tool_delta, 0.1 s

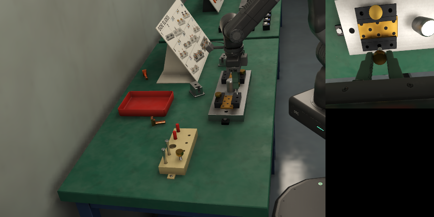R 165 716 1330, 1 100 0, 26 0 96, 24. Base. Camera 830, -8 51 86, 99 15 0

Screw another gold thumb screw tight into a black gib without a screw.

R500499506500500499477 B500500500
